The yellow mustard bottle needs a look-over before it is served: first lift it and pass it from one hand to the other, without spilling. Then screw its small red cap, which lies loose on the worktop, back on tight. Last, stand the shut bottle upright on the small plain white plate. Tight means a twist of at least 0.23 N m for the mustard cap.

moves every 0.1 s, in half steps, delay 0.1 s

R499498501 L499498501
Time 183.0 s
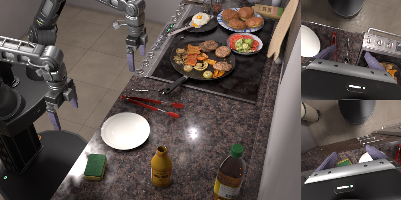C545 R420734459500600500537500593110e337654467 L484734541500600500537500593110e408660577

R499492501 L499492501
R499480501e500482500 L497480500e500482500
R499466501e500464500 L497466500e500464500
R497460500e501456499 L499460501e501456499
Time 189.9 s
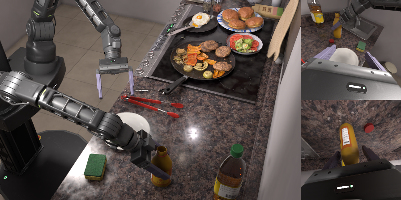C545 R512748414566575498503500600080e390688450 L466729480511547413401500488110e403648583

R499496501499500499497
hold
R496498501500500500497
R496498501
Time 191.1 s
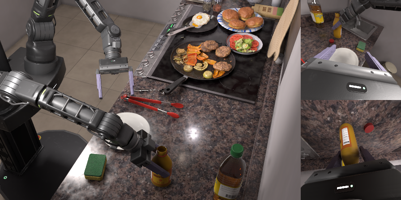C545 R512748414566575498503500600062e390688450 L466729481511547413401500488110e403648583

R497498503500500500497
hold
R497498503500500500497
hold
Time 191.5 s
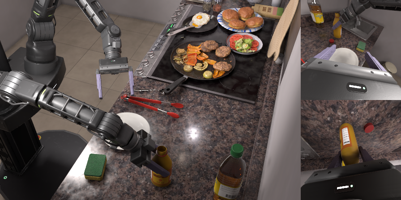C545 R512748414566575498503500600056e390688450 L466729480511547413401500488110e403648583

R499498501500500500497
hold
R499498501499500499497
R497498503499500499497
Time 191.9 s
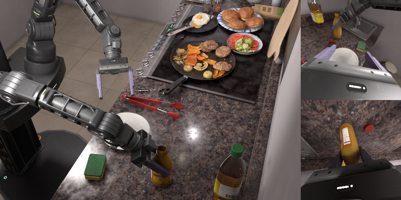C545 R512748414566575498503500600055e390688450 L466729481511547413401500488110e403648583

R497498503500500500497
R499498501500500500497
R499498501500500500497
hold
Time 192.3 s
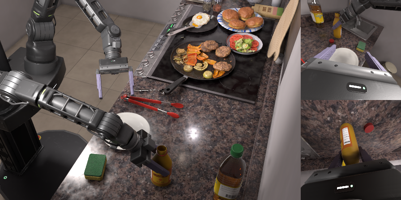C545 R512748414566575498503500600055e390688450 L466729481511547413401500488110e403648583

R497496503500500500497
R494480503 L500498500500504500500
R490460507 L500496497500506500500
R482440513500498500500 L503494494500508500500
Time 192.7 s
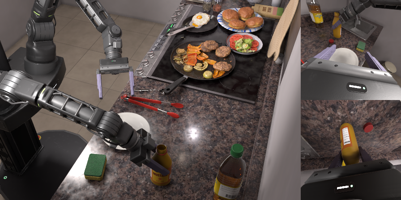C545 R512744415566575498503500600055e389685451 L466729480509548413401500490110e403649582

R471432522500494500497 L504494493500512500500
R455438532499482499500 L504494490500514500500
R438452540500470500500 L504494490499514499500
R427462543500464500500 L504494490499514499500
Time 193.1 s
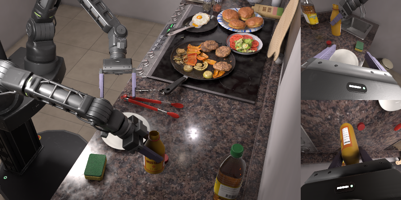C545 R502732421566575506490500600055e379674449 L467728478500548412400500500110e407651578

R424466549500462500500 L504494490500514500500
R427472555501462501500 L506494491500514500500
R431478559501464501500 L506494494500512500500
R437488564500464500500 L503494494500510500500
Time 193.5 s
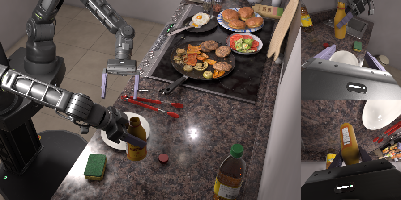C545 R487726432561575524463500593055e366666446 L469727475491548413401500510110e411654574

R441496568500462500500 L501496496500508500500
R446504573500462500500 L503496494499508499500
R450506574501464501500 L503496494499508499500
R458506565501470501500 L503496497500508500500
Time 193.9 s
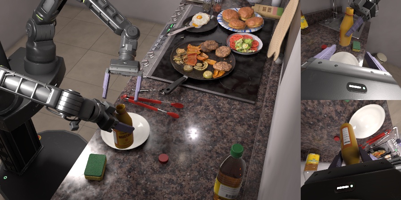C545 R475727447553575539440501580055e360662446 L470726474486548413401500517110e414656571

R465506553500476500500 L501496499500506500500
R475504537500482500500
R483500523500488500500 L500498500500502500500
R490498513
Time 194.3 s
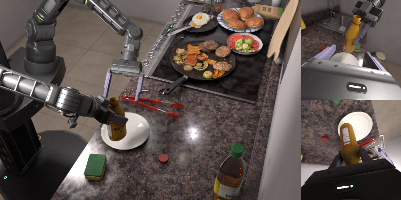C545 R470728456547575546429501570055e358661446 L470726473483548414402500520110e415657570

R496498507501498501500
hold
hold
hold
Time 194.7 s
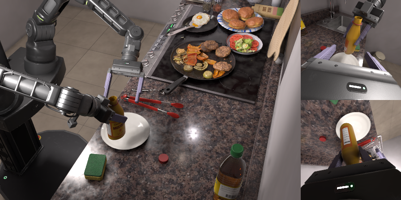C545 R470728456546575547428500570055e358662446 L470726473482548414402500520110e415657569

L493508485500500500495
L490520465
L485530446
L484534437
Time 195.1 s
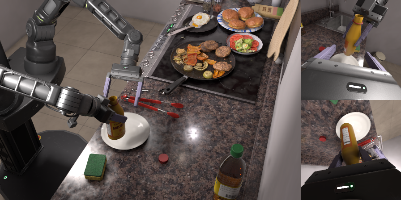C545 R470728456546575547428500570055e358662446 L469730466482548414402500521105e417660565

L484536434499500499495
L485534438
L485532446500498500495
L487524453e502522463
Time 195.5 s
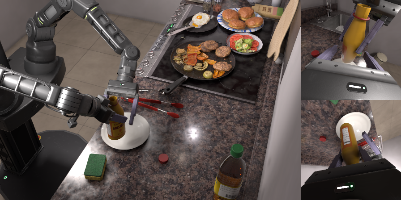C545 R470728456546575547428500570055e358662446 L466738452482548414402500521095e419665557

L491516469499500499495e500518472
L496510482499500499500
L499504493500498500495
hold
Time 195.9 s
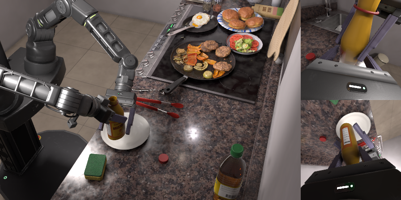C545 R470728456546575547428500570055e358662446 L465741446482548414402500520085e419668553

L499496504500500500495
L499496504
L499498504499500499495
hold
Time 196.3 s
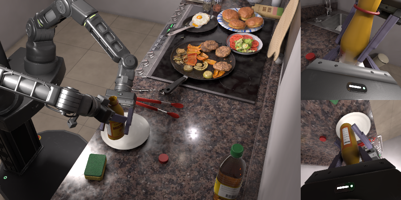C545 R470728456546575547428500570055e358662446 L464741446482548414402500520075e419668553

L499498501500500500495
hold
L499498501500500500495
hold
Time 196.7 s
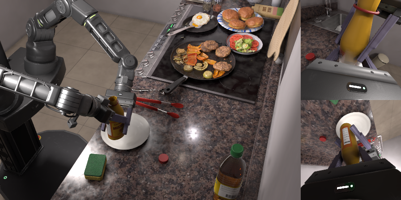C545 R470728456546575547428500570055e358662446 L464741446482548414402500520065e419668553

L499498504500500500495
hold
R500496500499500499497 L497498503500500500495
hold
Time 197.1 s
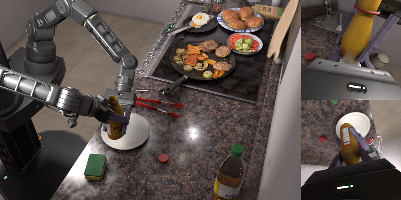C545 R469728456546575548428500570054e358662446 L465741446482548414402500520059e419668553

R500496500499500499497
hold
R499496501500500500497 L497498503500500500495
hold
R499496501499500499497
hold
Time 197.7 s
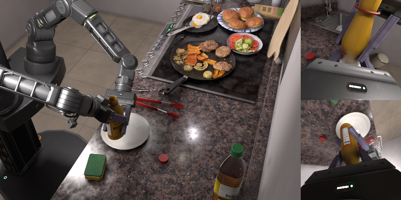C545 R469728456546575548428500569054e358662446 L465741446482548414402500520058e419668553

R499496501500500500497
hold
hold
R500498503499500499515
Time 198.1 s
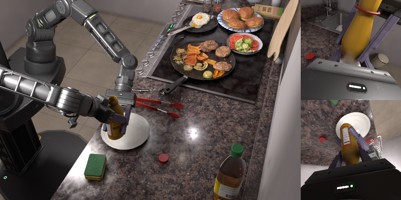C545 R469728456545575548428499569054e358662446 L465741446482548414402500520058e419668553

hold
hold
hold
hold
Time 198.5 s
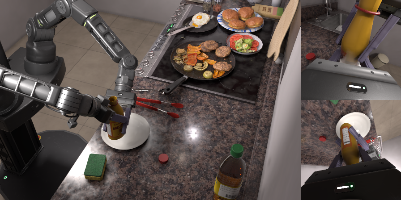C545 R470728456546575547428500569063e358662446 L464741446482548414402500520058e419668553

hold
hold
hold
R490490499500500500511
R480474489
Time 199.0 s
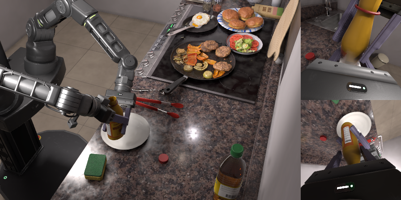C545 R470727455547575547428501570078e357661447 L464741446482548414402500520059e418668553

R463456475
R450444454
R450448443501502501500 L494498503
R463462438500504503500 L492500503499502499500
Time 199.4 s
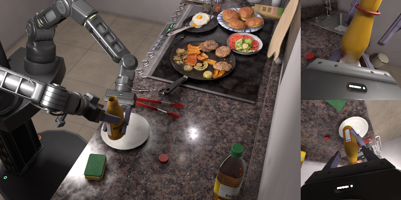C545 R460717446547575547429500570080e351658448 L464741446482548414402500520059e419668553

R492490436499510504500 L480506503499506499500
R532522439497520506500 L463514506499512499500
R559540440496526507500 L452520506499514496500
R572548441496528507500 L449522509499516496500
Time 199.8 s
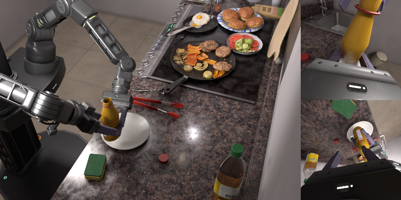C545 R465720432549578539439499579080e357663444 L457745447477548415404502527059e419668553

R574552453494530506497 L449522509500516497500
R575556472494530506500 L451522508500516497500
R572560495494528506500 L451520508499514496500
R571566519494526506500 L453520508499514496500
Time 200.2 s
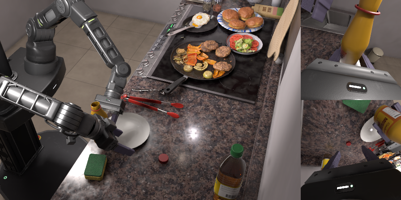C545 R481733424552581527457498590077e370672443 L446750448469548418408505538059e419668553

R568568536494526506497 L456518508500514497500
R567568543494526506500 L455518509500514497500
R560564542496524504497 L459516507500512497500
R550552535494520503500 L466512506500510497500
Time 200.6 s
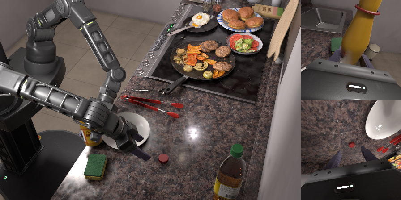C545 R496748432551585515474499597071e382676449 L437755449462549421412507547059e418668552

R538538526496514501500 L475508503499508499500
R526524520499510501500 L483504503
R511512511 L490502504500502500500
R504504507500502500500
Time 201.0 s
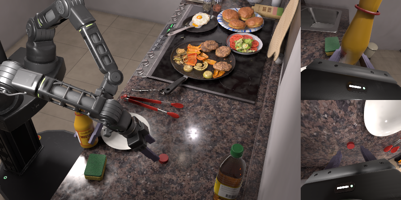C545 R502754436551586510482500598071e388680453 L433757449459549423414508550059e419669551

L496498501
hold
R497498503
hold
hold
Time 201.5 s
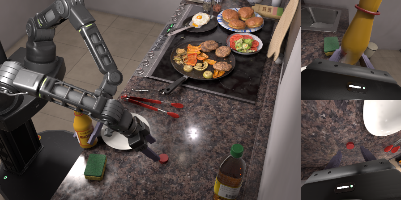C545 R502754436551586510482500598071e388680453 L433757449459549423414508551059e418669551

R507512504500500500489
R517528505
R523540505
R526542505499502499486
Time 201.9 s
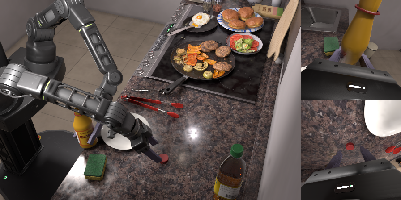C545 R506760436551586510482499598060e391685454 L433757449459549423414508550059e418669551

R520536505
R514526506499500499493
R509516503
R506510503
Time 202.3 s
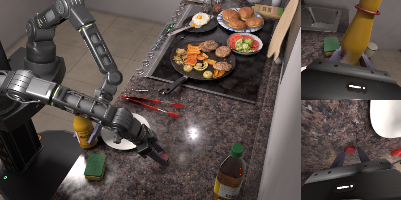C545 R510767437551585509482500598047e395691455 L433757449459549423414508550059e418669551

hold
hold
R499496501500500500460
R499496501500500500460
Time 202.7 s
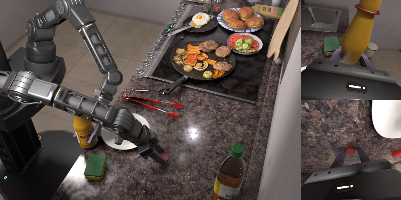C545 R510767437551585509482500598039e396692455 L433757449459549423414508551059e418669551

R497498503500500500461
hold
hold
hold
R480494497
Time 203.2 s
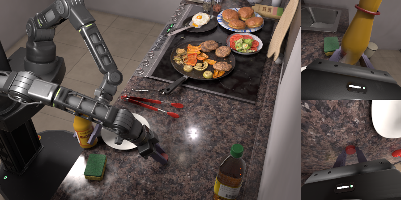C545 R510767437551585509482500598036e396692455 L433757449459549423414508551059e418669551

R456490493
R431488491
R415488490
R409492487
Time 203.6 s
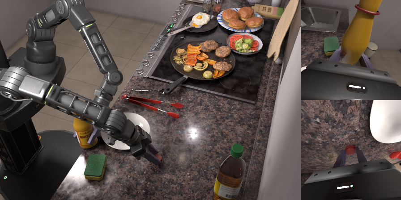C545 R499766435552585509483500599036e384679450 L433757449459549423414508551059e418669551

R409500487
R418506490
R431508491
R450506493
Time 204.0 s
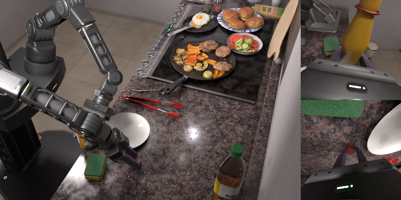C545 R481766432552585509483500598036e371670446 L433757449459549423414508551059e418669551

R470504499500500500512
R486502500
R496498501
hold
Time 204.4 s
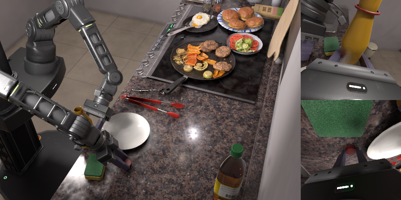C545 R475767431552585509483500598036e369668446 L433757449459549423414508551059e419669551

hold
hold
R499498504500500503500
R500500503497500514500
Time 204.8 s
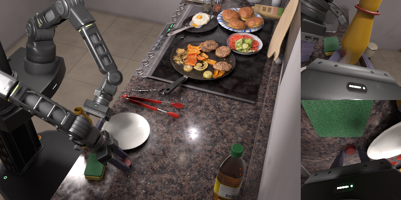C545 R475767431551585509483500599048e369668446 L433757449459549423414508551059e418669551

R500502503495500526500
R500502503495500531500
R499502501495500531500
R499502501493500530500
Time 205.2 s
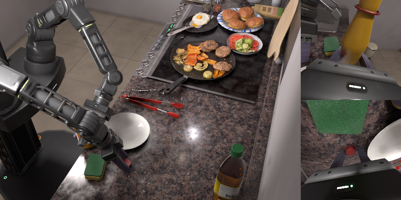C545 R475768431534594507482499598048e379672451 L433757449459549423414508550059e418669551

R499500501492500531500
R499500501493500533500
R499500501495500531500
R499500501496500524500
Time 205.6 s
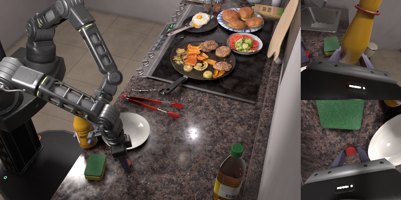C545 R475769431511599502483500598048e392682457 L433757449459549423414508550059e418669551

R497498503496500516500
R497498503497500509500
R497498503
hold
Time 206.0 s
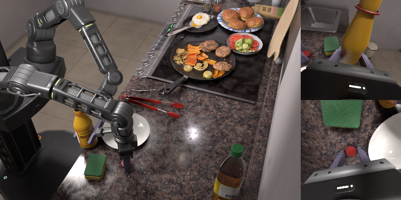C545 R476769431500600500483500598048e396688459 L433757449459549423414508551059e418669551

R499498501500500500460
R499498501500500500460
R497498503499500499460
hold
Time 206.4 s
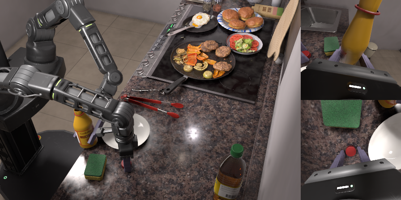C545 R475769431500600500482500598047e396688459 L433757449459549423414508550059e418669551

R497498503500500500460
R499500501500500500490
R499498501500500500490
R499498501500500500490
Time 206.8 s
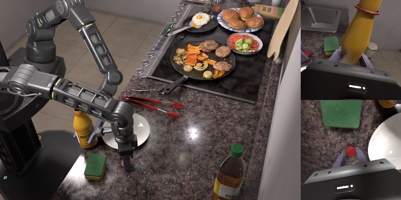C545 R475769431500600500482500598036e396688459 L433757449459549423414508551059e418669551

hold
hold
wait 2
R490480507
R483462511
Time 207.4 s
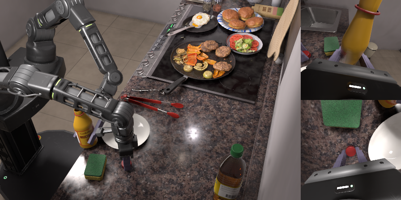C545 R475769431500600500482500598036e395686459 L433757449459549423414508551059e418669551

R476442516499494501500
R472434517499482501500
R475436520497464500500
R478444520496446501500
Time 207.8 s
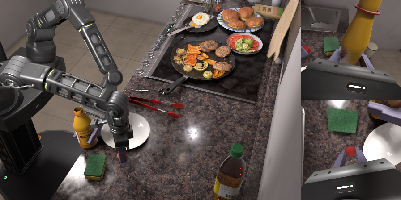C545 R471756434501600499473501596036e389675460 L433757449459549423414508551059e418669551

R479448519496438501500
R479450519494438500500
R479450519494438500500
R480450520494438500500
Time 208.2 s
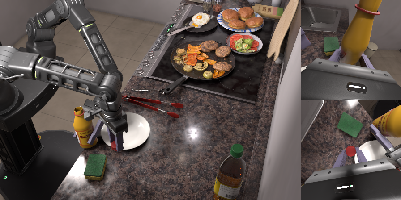C545 R466745438502600495433505574036e382667461 L433757449459549423414508551059e418669551

R480452520496438501500
R478454517494438500500
R478456514494438500500
R478458514494438500500
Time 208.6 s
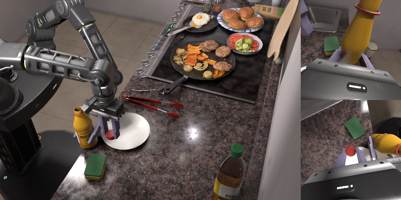C545 R462735441505600492406507534036e374661461 L433757449459549423414508551059e419669551

R478460514496438501500
R477460512496436501500
R476462510494436500500
R475464512494438500500
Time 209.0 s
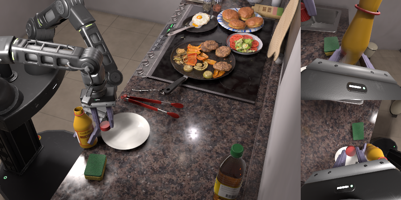C545 R457726443508599492401507486036e366656461 L433757449459549423414508551059e419669551

R475466512494438500500
R475466512494438500500
R469468514496438501500
R461472520496438501500
